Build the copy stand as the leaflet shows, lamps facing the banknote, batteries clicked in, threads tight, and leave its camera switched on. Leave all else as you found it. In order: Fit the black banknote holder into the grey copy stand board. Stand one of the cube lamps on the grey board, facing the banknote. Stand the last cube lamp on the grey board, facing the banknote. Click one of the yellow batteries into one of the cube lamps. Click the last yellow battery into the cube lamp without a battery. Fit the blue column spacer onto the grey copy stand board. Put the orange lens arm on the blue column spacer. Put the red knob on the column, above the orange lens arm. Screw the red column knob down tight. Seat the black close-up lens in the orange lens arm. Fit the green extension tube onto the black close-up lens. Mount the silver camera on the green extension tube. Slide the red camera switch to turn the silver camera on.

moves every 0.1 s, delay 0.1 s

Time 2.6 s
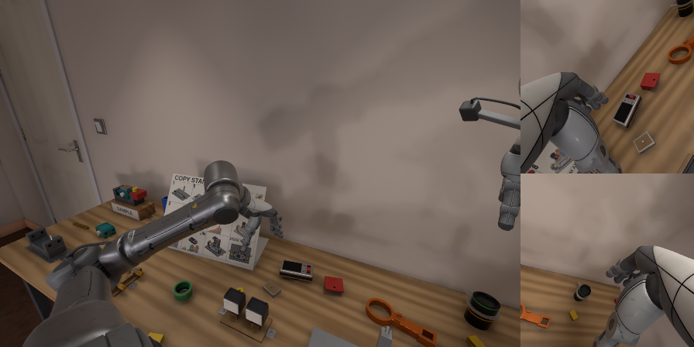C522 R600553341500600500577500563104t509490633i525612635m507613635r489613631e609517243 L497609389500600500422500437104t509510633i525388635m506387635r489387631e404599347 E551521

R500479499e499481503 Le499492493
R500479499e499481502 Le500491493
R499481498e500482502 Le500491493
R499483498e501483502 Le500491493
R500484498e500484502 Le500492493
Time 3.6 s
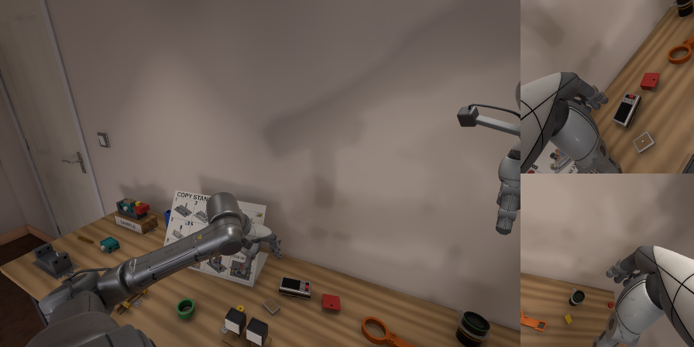C522 R600555341500600500577500563104t509490633i525612635m507613635r489613631e609517243 L497627389500600500422500437104t509510633i525388635m506387635r489387631e402609340 E551521

R499493498e499496502
R499496498 L500497498
R500497498
L500498499
hold
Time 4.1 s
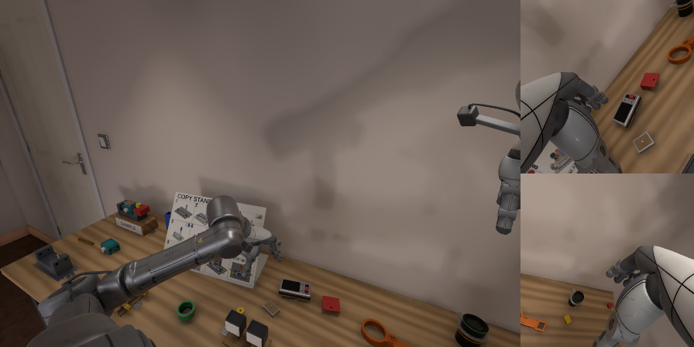C522 R600554341500600500577500563104t509490633i525612635m507613635r489613631e609517243 L497629389500600500422500437104t509510633i525388635m506387635r489387631e402610340 E551521

hold
E499501
E486514
E459541
E427572
E404595
E400598
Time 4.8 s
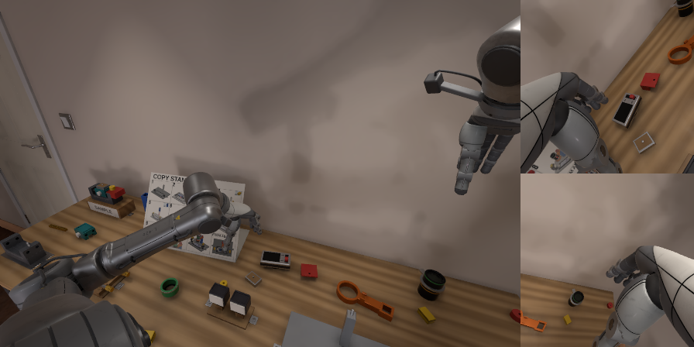C533 R577551359500600500564500577104t509490633i525612635m507613635r489613631e605514264 L467625387500600500436500423104t509510633i525388635m506387635r489387631e383606320 E540532

E418581
E450550
hold
hold
hold
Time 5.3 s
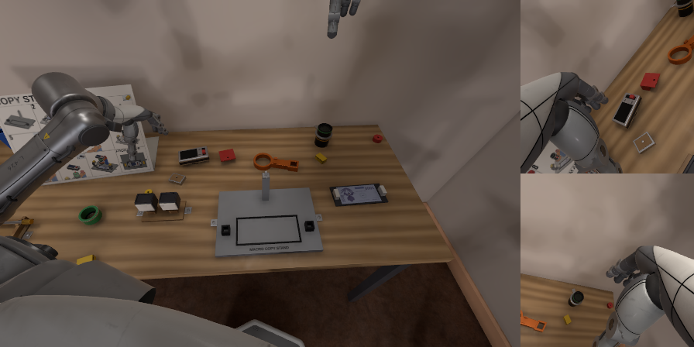C552 R529544381500600500535500594104t509490633i525612635m507613635r489613631e587507301 L416619371500600500465500406104t509510633i525388635m506387635r489387631e360600280 E520551

hold
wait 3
Lr500504501
Lr499525499
Li501500500r499561478
Lr500562450
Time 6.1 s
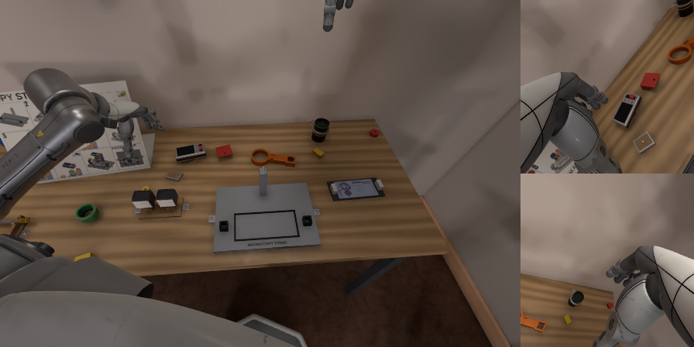C552 R529544381500600500534500594104t509490633i525612635m507613635r489613631e587507301 L416618370500600500466500406104t509510633i525388635m506387635r487420628e360600279 E520552

Lr502537445
Lr502509464
hold
Lr500500496
hold
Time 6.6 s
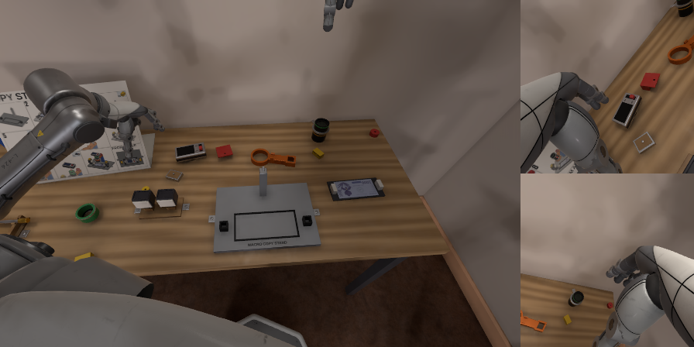C552 R529544381500600500534500594104t509490633i525612635m507613635r489613631e587507301 L416618370500600500466500406104t509510633i526388635m506387635r489457572e360600279 E520552

Rr500496501
Rr499475498
Ri501500500r499439478
Rr500438450
Rr502463445
hold
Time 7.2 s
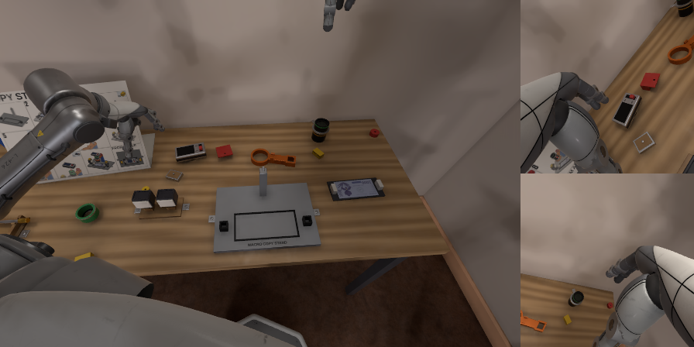C552 R529544381500600500534500594104t509490633i526612635m507613635r488546595e587507301 L416618370500600500466500406104t509510633i526388635m506387635r489457571e360600279 E520552

Rr501501488
Rr501500496
R500501498500500502500t501504501i500497501m500498500r500500498
R498505497501500507500t501508501i500494501m500494500
R497509497501501513500t502510500i500491500m500491500
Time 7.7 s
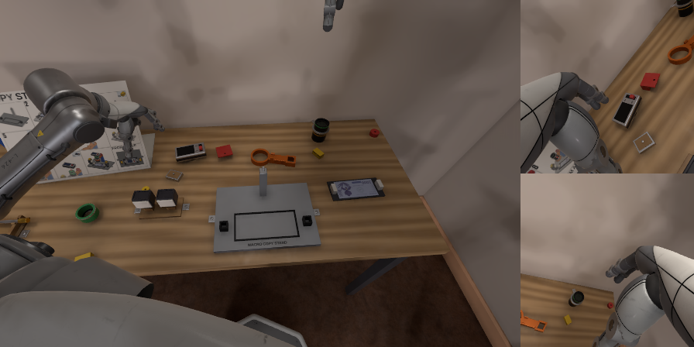C552 R528545381498600500534501594103t509492634i526611635m507612635r489544572e589509301 L416618370500600500466500406104t509510633i526388635m506387635r489457571e360600279 E520552

R495513496501503523500t502510500i500490500m500490500
R494515494500505532500t502510500i500491499m500489500
R496512491499507540500t502510500i500491500m500489500
R499507487498510545500t502510500i500490500m500489500
R505499484496512547500t502510500i500490500m500489500
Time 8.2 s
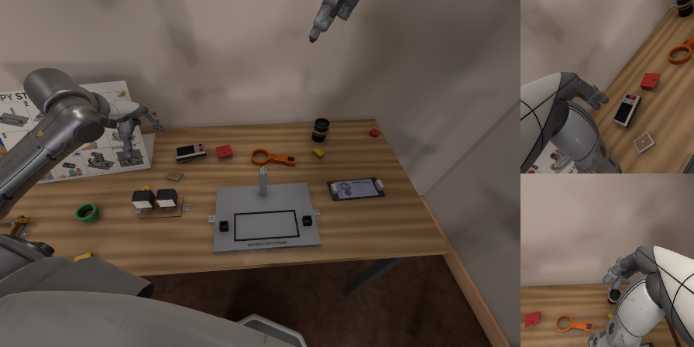C552 R523551379447585503537520591069t512509634i526594636m506595635r489544571e608529298 L416618370500600500465500406104t509510633i526388635m506387635r489457571e360600279 E520552

R510491483495513547500t502510500i500489500m500489500
R516485482493513546500t502509500i500489500m500489500
R522481481492513546500t501509500i500490500m500493500
R527478480490513546500t500502500i500495500m500495500
R532477478488513546500t500502500i500497500m500496500
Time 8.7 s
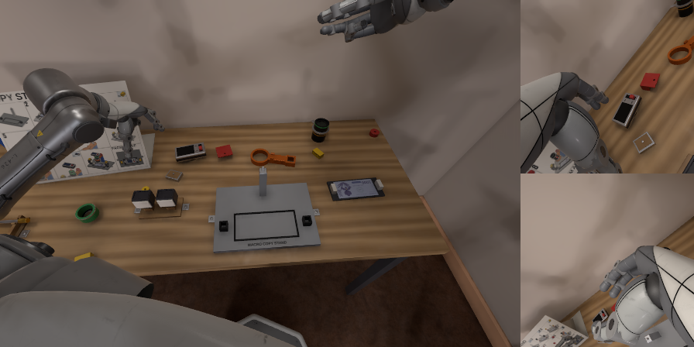C552 R528542371403519517525559577039t514523634i526578636m506579635r489544571e628556283 L416618370500600500466500406104t509510633i526388635m506387635r489457571e359600279 E520552

R536476477487512545500i500498500m500499500
R538477476486511545500t501510498i499493498m500495498r500500498
R540478476485509545500t500501500i500499500m500499500r501500500
R542480477484508545500t500502500i500499500m500499500r500500501
R542483478483507545500t499497501i500503501m500502501r500500501
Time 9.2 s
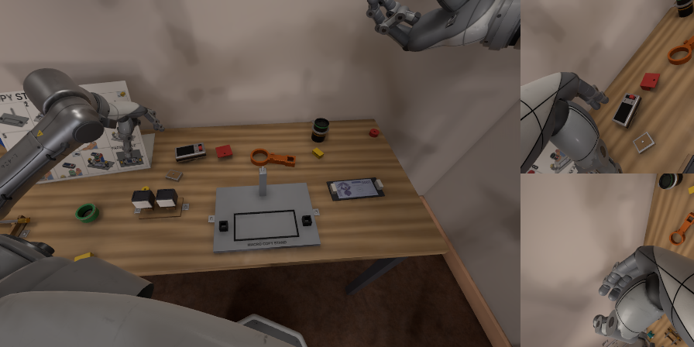C552 R549527361423451542480580557030t515527633i525573635m506575635r490544571e638574263 L415618370500600500466500406104t509510633i526388635m506387635r489457571e359600279 E520552

R541486479483505545500i500502500
R541490481483504545500
R540494483482503544500
R539498486482502544500
R537503488482502544500
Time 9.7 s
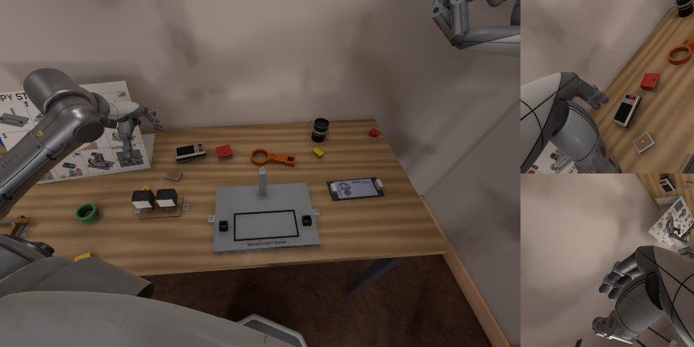C552 R573521352481430569425556536034t514526634i525576635m506576635r489544571e644578243 L415618371500600500466500406104t509510633i526388635m506387635r489457571e359600279 E520552

R535508491482502544500
R534512493482502544500
R533518496483502544500
R531523498483503544500
R530528499483504544500
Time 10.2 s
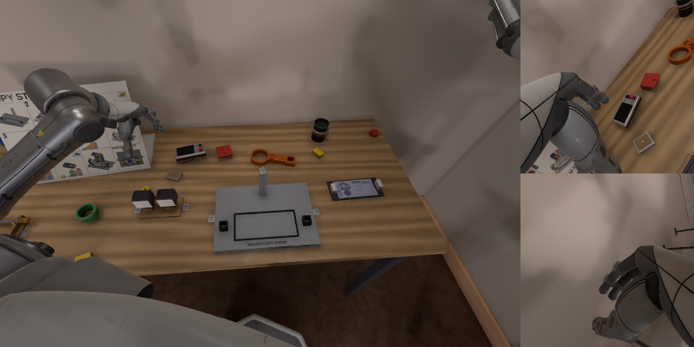C552 R594530351530464588405493530034t514526634i525576635m506576635r489544571e647576230 L415618371500600500466500406104t509510633i526388635m506387635r489457571e359600280 E520552

R528533499482506544500
R526538499482507543500
R524542498483509542500
R523547497483511543500
R522551496483514542500
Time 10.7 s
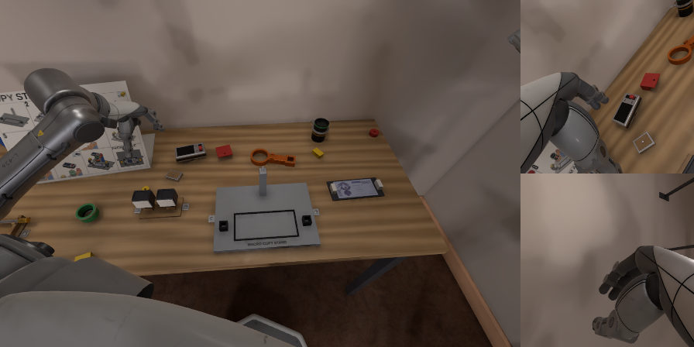C552 R609552350545527585440439552034t514526634i525576635m506576635r489544571e647580224 L415618371500600500466500406104t509510633i526388635m506387635r489457571e359600280 E520552

R519552494484516539500
R517551491485517535500
R514548490486516530500e494515502
R511542489488516525500e495512502
R509535489490514520500
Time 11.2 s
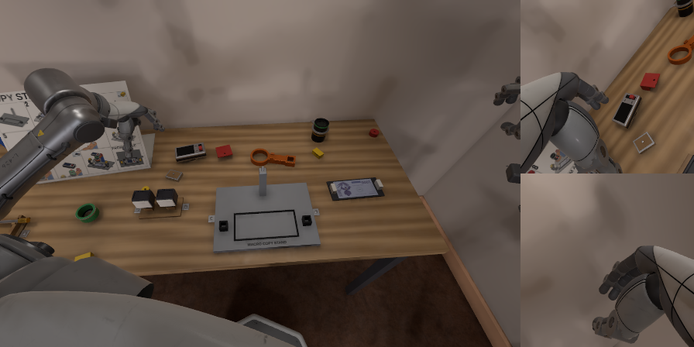C552 R618582346531575559502438578034t514526634i525576635m506576635r489544571e644589223 L415619371500600500466500406104t509510633i526388635m506387635r489457571e359600280 E520552

R507529490491512516500
R506524491493511512500
R505520491494510509500
R504517491494508508500
R503515492495507507500
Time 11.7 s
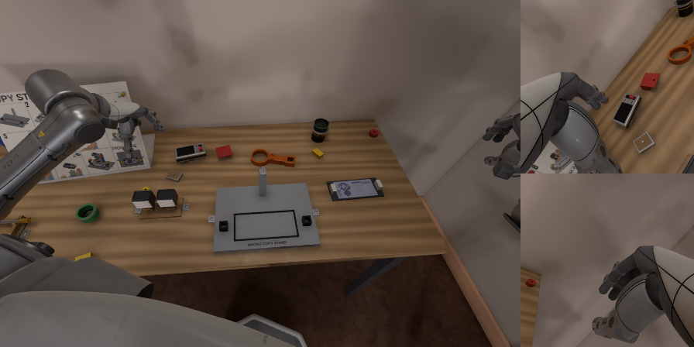C552 R621598340521588542533453582034t514526634i525576635m506576635r489544571e642594224 L415619371500600500466500406104t509510633i526388635m506387635r489457571e359600279 E520552

R503513492496507506500
R503513492496507506500
R503512492496507505500
R503511492496506505500
R503510492497506504500
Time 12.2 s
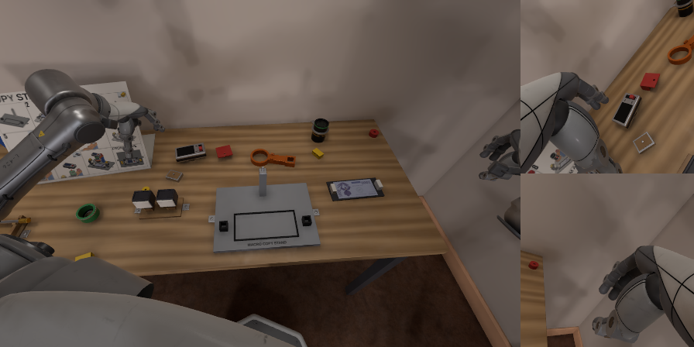C552 R623605336515593533548464580034t514526634i525576635m506576635r489544571e640597224 L415619371500600500466500406104t509510633i526388635m506387635r489457571e359600279 E520552

R503510492497506504500
R502511493496506504500e500501502
R502511493496506504500
R502511492496506504500
R503511491496507504500
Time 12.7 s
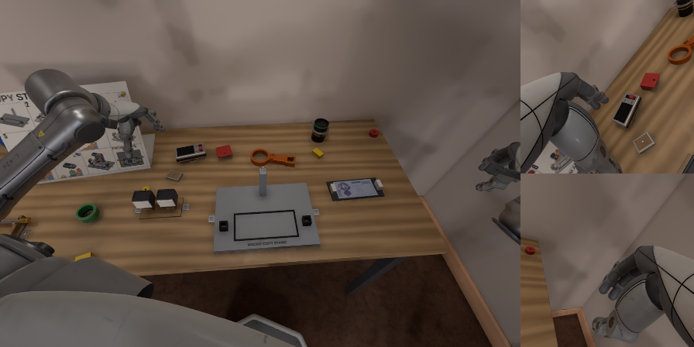C552 R624612332511596525560474576034t514526634i525576635m506576635r489544571e639599224 L415619371500600500466500406104t509510633i526388635m506387635r489457571e359600280 E520552

R503512490496508504500
R503513489496508504500
R503514488495508504500
R504515486494510504500
R505517483493512505500
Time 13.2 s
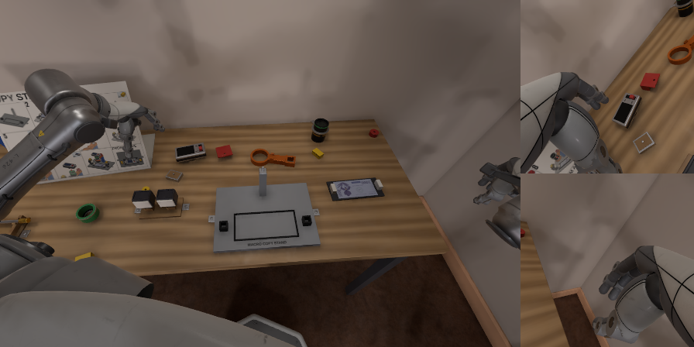C552 R625619326506599516572485568034t514526634i525576635m506576635r489544571e638602224 L415619371500600500466500406104t509510633i526388635m506387635r489457571e359600280 E520552

R505519481493513505500
R505518480493513504500
R505515481493512503500
R504511485494510502500
R502507490496506501500
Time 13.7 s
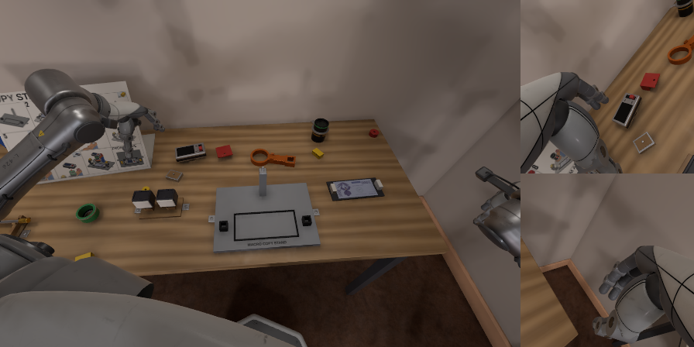C552 R628628317500600503586498550034t514526634i525576635m506576635r489544571e635607223 L415619371500600500466500406104t509510633i526388635m506387635r489457571e359600280 E520552

R501503495498503500500
hold
R500499499
hold
hold
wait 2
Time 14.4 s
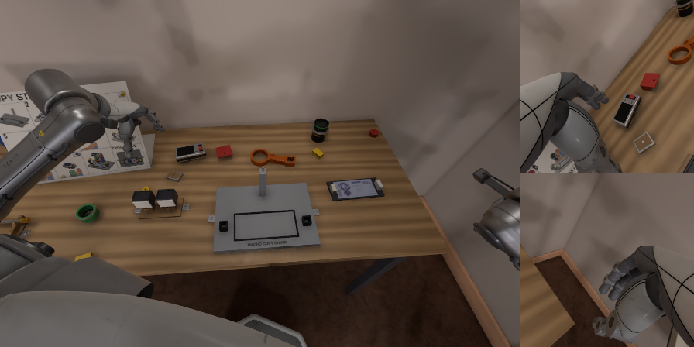C552 R628630315500600500588500547034t514526634i525576635m506576635r489544571e635607223 L415619371500600500466500406104t509510633i526388635m506387635r489457571e359600280 E520552

R501499498
hold
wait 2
B499501506
B497504518
B495507534
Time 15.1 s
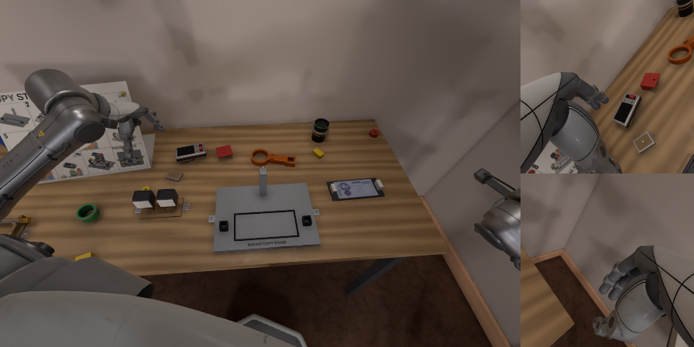C552 R628630314500600500588500547034t514526634i525576635m506576635r489544571e634607224 L415619371499600500466500406104t509510633i526388635m506387635r489457571e358600278 E520552

B493510548
B491513560
B490514567
B489514570
B490514567
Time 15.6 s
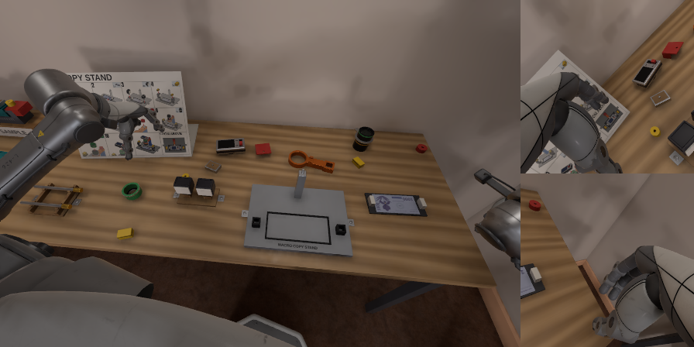C552 R628630314500600500588500547034t514526634i525576635m506576635r489544571e634607226 L415619371500600500466500406104t509510633i526388635m506387635r489457571e357600275 E520552

B491513560
B492511551
R501500499 B494508538
B497504522
hold
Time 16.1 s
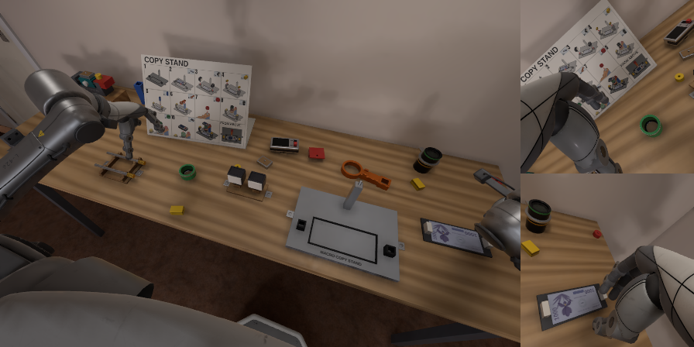C552 R629630314500600500588500547034t514526634i525576635m506576635r489544571e636607223 L416619371500600500466500406104t509510633i526388635m506387635r489457571e360600279 E520552

hold
hold
hold
hold
E493500
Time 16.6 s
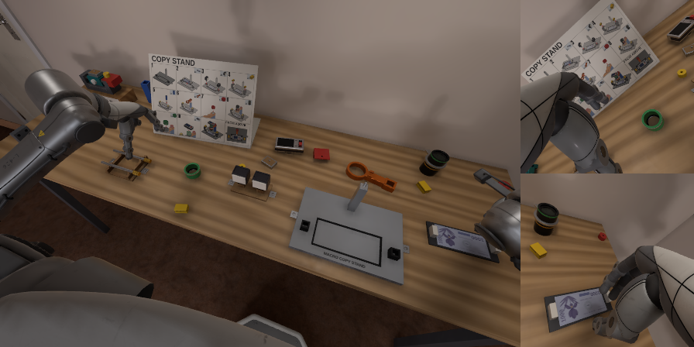C552 R628630314500600500588500547034t514526634i525576635m506576635r489544571e635607223 L415619371500600500466500406104t509510633i526388635m506387635r489457571e359600279 E520552

E471500
R501500499 E443500
E425500
E429500
E452500
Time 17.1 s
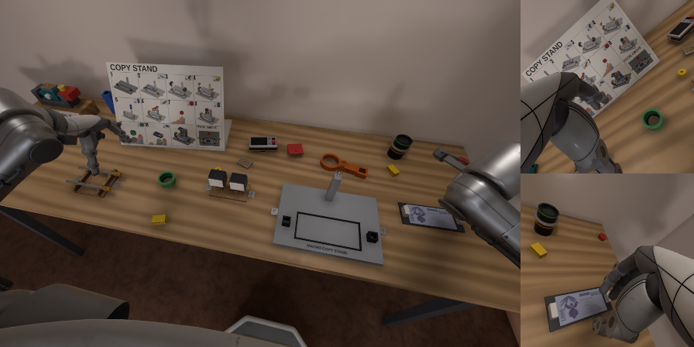C552 R606630342500600500576500565034t514526634i525576635m506576635r489544571e633607254 L386619349500600500488500401104t509510633i526388635m506387635r489457571e352600247 E507552

hold
hold
hold
hold
hold
hold
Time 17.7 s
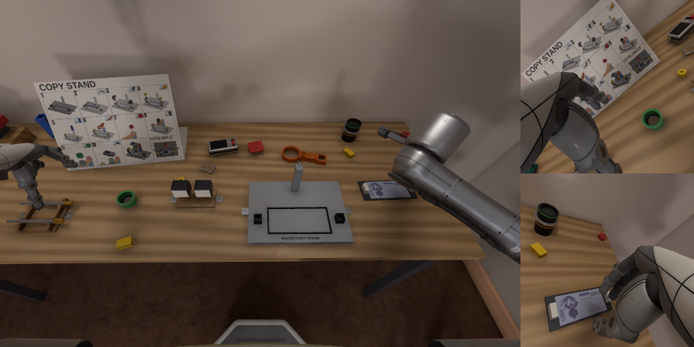C552 R592630355500600500567500574034t514526634i525576635m506576635r489544571e630607271 L373619335500600500500500400104t509510633i526388635m506387635r489457571e352600230 E500552

R500502500500502500500 L505501501
R499505501500504500500 L512503503t501496501i500502501m500502500
R498510503500508500500 L521506506t501493501i500506501m500505500
R497514504500511500500 L528509509t501491500i500509500m500508500
R496518506500514500500 L536513513t502490500i500508499m500510500
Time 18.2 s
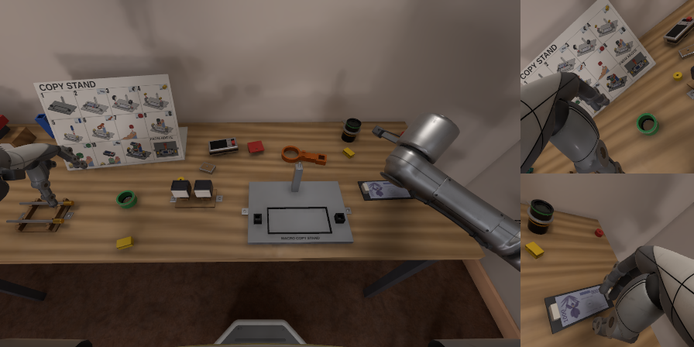C552 R591634357500600500575500566034t514526634i525576635m506576635r489544571e626611274 L381622338499600500500500400093t510503634i526395637m506392635r489457571e353603235 E500552

R496521507500517500500 L543515514t502490500i500505498m500511500
R495523508500518500500e480513515 L546515515t502490500i500505499m500511500
R494523507500518500500e493494520 L546516515t502490500i500507500m500511500
R494523507500518500500e504478525 L546516515t501496500i500510500m500506500
R496523507500518500500e504474527 L546516515t501496500i500506500m500505500
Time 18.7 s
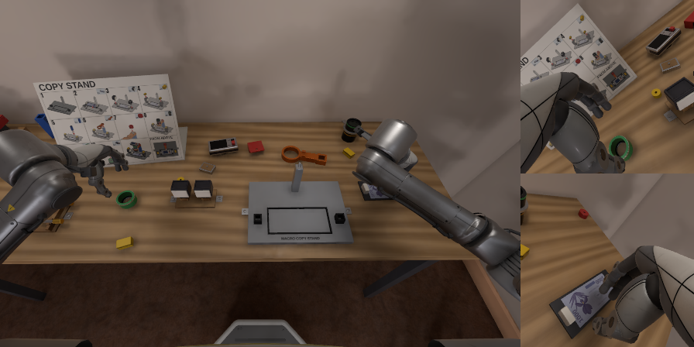C552 R588647361500600500592500539034t514526634i525576635m506576635r489544571e620611283 L405631346499600500500500400064t512488634i526407635m506409635r489457571e361614251 E500552

R496522507500517500500e499480525 L546516515t500497500i500506500m500504500
R496521507500517500500e493486524 L546515515t500496500i500502500m500503500
R497518506500516500500e491492520 L542516514t501483499i499509500m500508499r500500497
R497514505500513500500e490496516 L538517513t499500500i500501500m500501500r501500500
R497510503500509500500e492499510 L530516510r500500501
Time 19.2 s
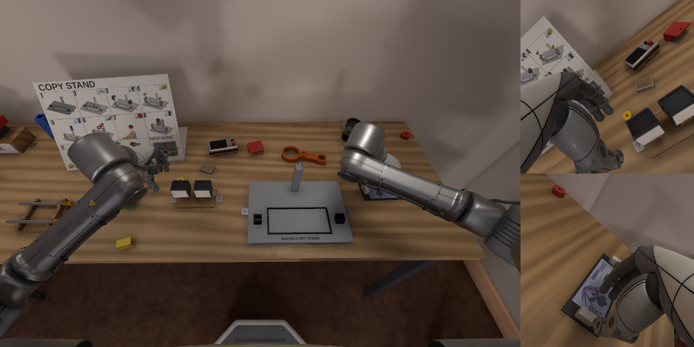C552 R586658365501600500600500510034t514526634i525576635m506576635r489544571e617605294 L428640354499600500500500400045t514478634i525416635m506416635r489457570e376624266 E500552

R497506501501505500500e494499507 L521513506t499508500
R498502500 L512510502i500499500
R499499499500501501500 L505506500500499499500
R500499499 L501503499
R500499499500500500500 L499501499500500500500
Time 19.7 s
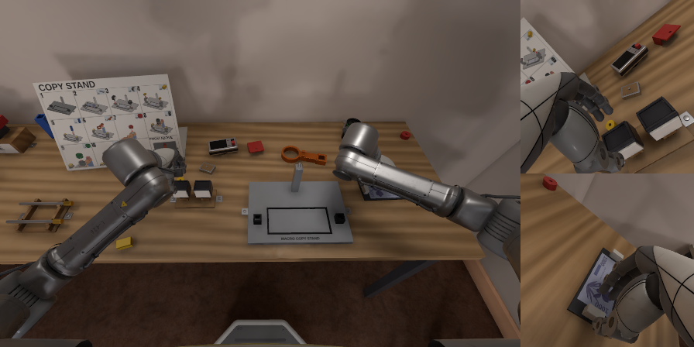C552 R585660365500600500600500504034t514526634i525576635m506576635r489544571e615605296 L434645356500600500501500400056t513485634i525413635m506413635r489457572e381628268 E500552

hold
R500499499 L500499499
hold
hold
hold
L499498498
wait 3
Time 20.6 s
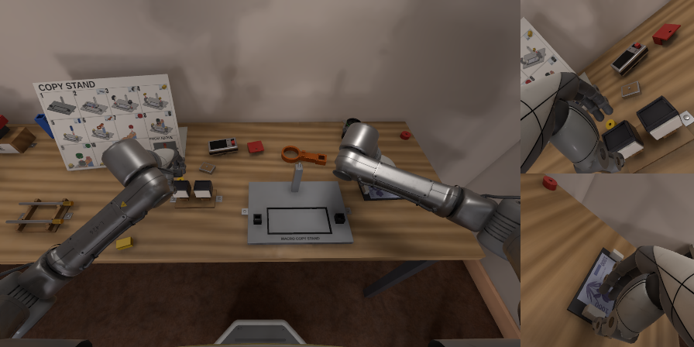C552 R585660365500600500600500504034t514526634i525576635m506576635r489544571e615605296 L434645356500600500501500400056t513485634i525413635m506413635r489457572e381627268 E500552

R499502499
R499505499t500502500i500499500m500498500
R499510499t501505500i500496500m500495500
R499514498i500496500
R499513498t501504500i500496500m500495500
R499509499t501504500i500496500m500495500
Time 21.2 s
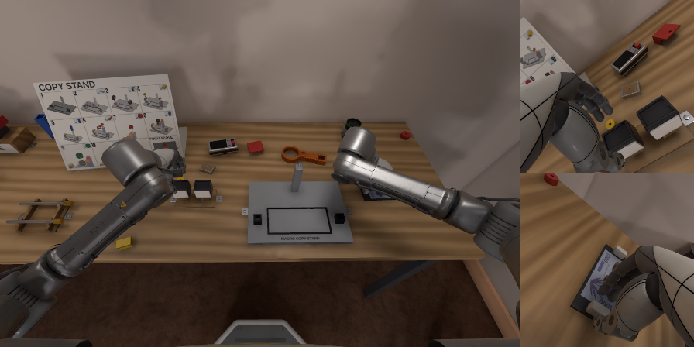C552 R585665365500600500600500504025t515530634i525572635m506571635r489544571e614607295 L434645356500600500501500400056t513485634i525413635m506413635r489457572e381627268 E500552

R500504499i500496500m500495500
Rt501503500i500495500m500495500
Rt501503500i500495500m500495500
R500499499t501504500i500495500m500495500
Ri500495500m500495500
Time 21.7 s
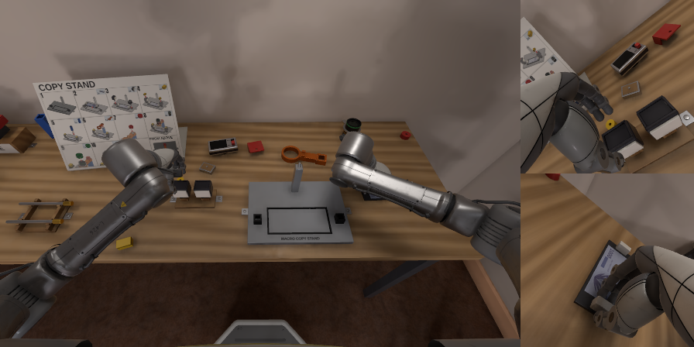C552 R585667365500600500600500504014t516535634i525565635m506564636r489544571e613608295 L434645356500600500501500400056t513485634i525413635m506413635r489457572e381627268 E500552

Rt500499500i500495500m500500499
Rt500502500i500499500m500498499
Rt501511497i499497498m500495498r500500499
Rt502520494i498493497m500491497r500500497
Rt503524491i498490496m499489495r500500497
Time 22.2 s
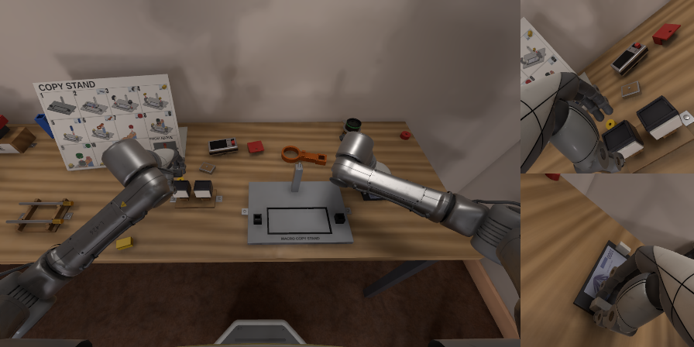C552 R585667365500600500600500504010t516536634i525562635m507562635r489544571e613608295 L434645356500600500501500400056t513485634i525413635m506413635r489457572e381627268 E500552

Rt502523491r500500497e501496503
Rt502523491i498489496m499488494r500500497e506484509
Rt502522492r500500497e509472515
Rt502522492r500500497e509466518
Rt502522492r500501497e506464519
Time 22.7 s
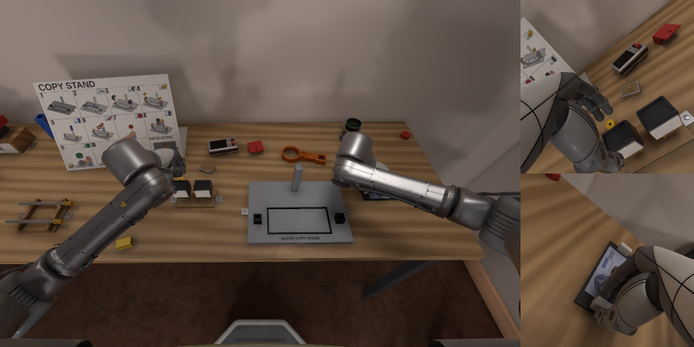C552 R585667365500600500600500505009t516537634i525562635m506561635r489544566e617597300 L434645356500600500501500400056t513485634i525413635m506413635r489457572e381627268 E500552

Rt502522492r500501497e504464519
Rt502522492r500501497e501465519
Rt502522492e498465519
R500498499t502522492r500501498e496469517
R500494499t502522492e498480510
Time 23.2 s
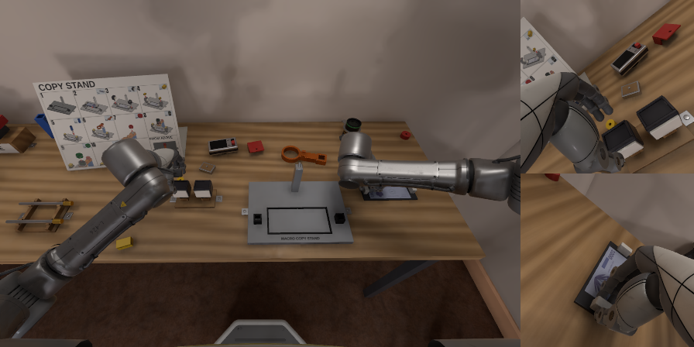C552 R585667365500600500600500504009t516537634i525562635m506561635r489545561e617579309 L434645356500600500501500400056t513485634i525413635m506413635r489457572e381627268 E500552

R500487499500499500500t502522492r500502499
R500479499500496500500t501522492
R500472499500493500500t501522492
R500466499500490500500t501522492 L500499499
R499463500500487500500t501521492
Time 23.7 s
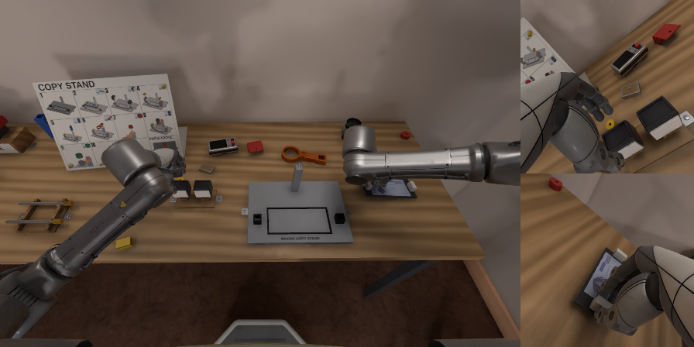C552 R585657365500600500599500512009t516538634i525563636m506562636r489547560e621570308 L434645356500600500501500400056t513485634i525413635m506413635r489457572e380627268 E500552

R499462500500483499500t501521493e511474494
R500462499500481499500t501521493e512472492
R500462499500481499500t501521493m500487494e513474489
R500462499500481499500t501521492e512474489
R500462499500481499500t501521492 L500499499
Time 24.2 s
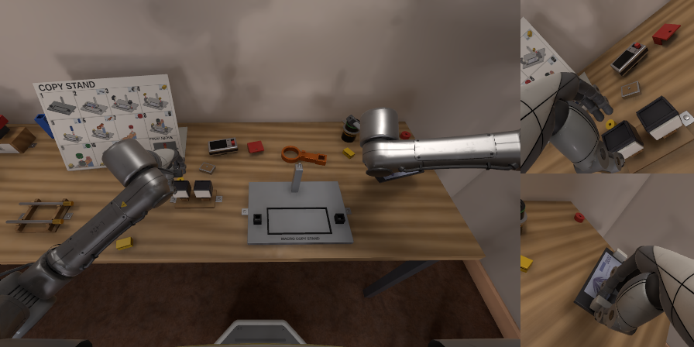C552 R585638365501600501590499543009t516538634i525563636m507562636r489547560e629556302 L434645356500600500501500400056t513485634i525413635m506413635r489457572e381628268 E500552

R500463498500481499500t501521492
R500463498501481499500t500520493m498486493
R500467495501481500500t500520493
R501475489501482500500t500520493
R503484483501481500500t500520493
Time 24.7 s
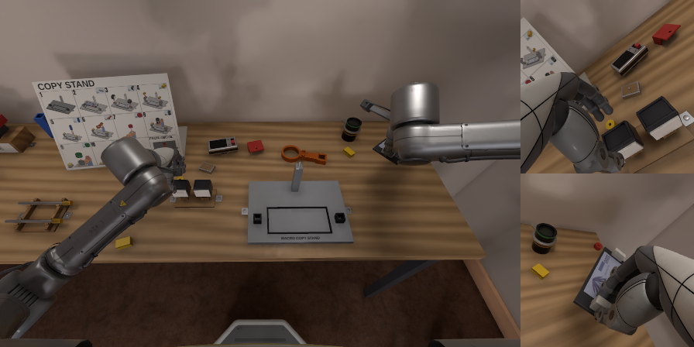C552 R585618364502600502569497572008t516538634i525563636m507562636r489547560e637544291 L434644356500600500501500400056t513485634i525413635m506413635r489457572e381627269 E500552

R505495475500481499500t500520493e517487468
R507504469500481499500t500520493
R507508466501481500500t500520493
R507510464501481500500t500520493
R507509465501482500500t500520492
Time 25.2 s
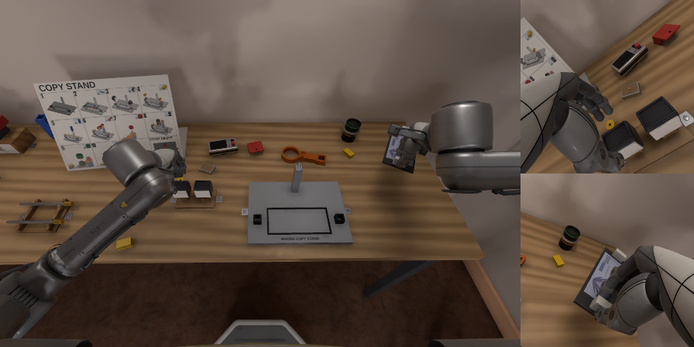C552 R588619350502600504539496592009t516538634i525563636m507562636r489547560e645540271 L434645356500600500501500400056t513485634i525413635m506413635r489457572e380628268 E500552

R506509467501483500500t500520493e506482465
R505508471501485501500t500520493e501475473
R505507474500486501500t500520493e499478477
R505507474500486501500t500520493e500486475
R506508470500485501500t500520493m499486492e502493468
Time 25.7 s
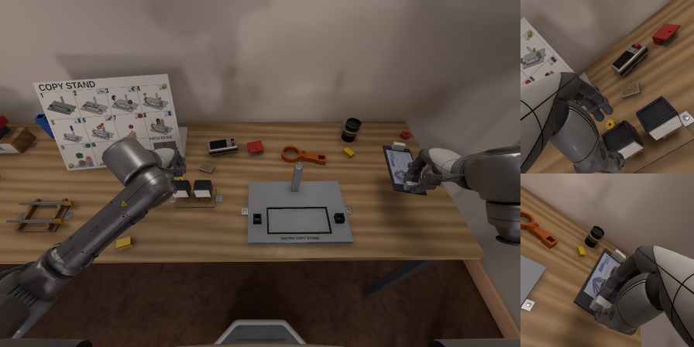C552 R591624334501600506510494599008t516538634i525563636m507562636r489547560e647530254 L434645356500600500501500400056t513485634i525413635m506413635r489457572e381627269 E500552

R507510466500483501500t500520493
R508510464501481500500t500520493i499489496
R507510465501481500500t500520493
R503510470500481501500t500520493
R499511476500481501500t500520493
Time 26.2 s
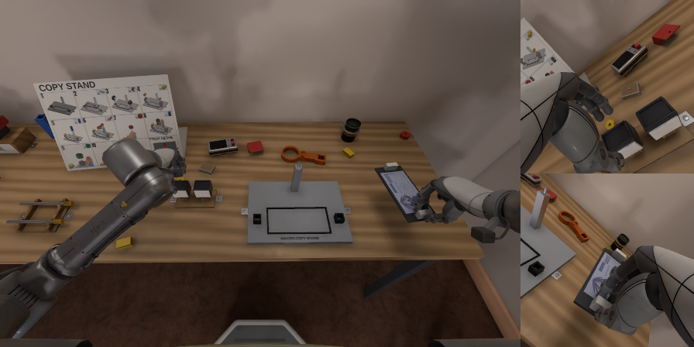C552 R594629317499600507477493597008t516538634i526562636m507562636r489547560e647526237 L434645357500600500501500400056t513485634i525413635m506413635r489457572e380628269 E500552

R492511486500481501500t500520493
R485511496500481501500t500520493
R477510506500481501500t500520493
R471510513500481501500t500520493
R468510517500481501500t500520493
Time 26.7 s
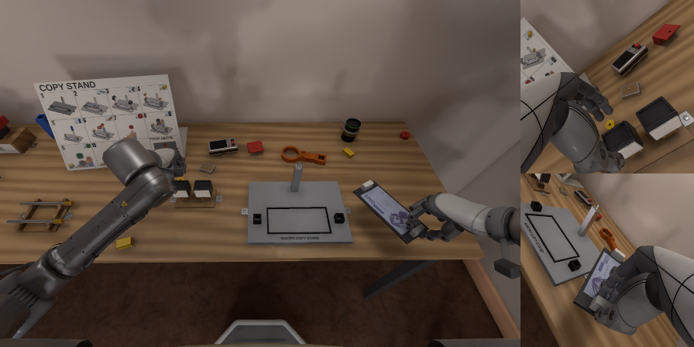C552 R586635314496600507444492583008t516538634i526562636m507562636r489547560e647530247 L434645357500600500501500400056t513485634i525413635m506413635r489457572e380628269 E500552

R468509517500481501500t500520493
R467508516501481501500t500520493
R467508515501481502500t500520493e500535528
R467508516501481502500t500520493
R468509516501482501500t500520493
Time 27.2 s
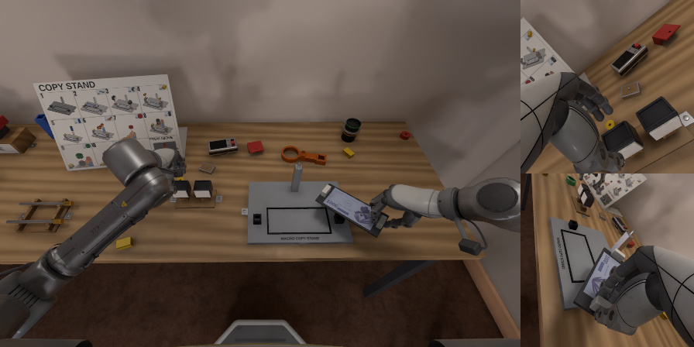C552 R570641322492600505419491558008t516538634i526562636m507562636r489547560e648545264 L434645356500600500501500400056t513485634i525413635m506413635r489457572e381628269 E500552

R467508517501481501500t500520493
R467508517501481501500t500520493
R468509516501481501500t500520493m499485492
R470510515501482501500t500520493
R475514512501482501500t500520493
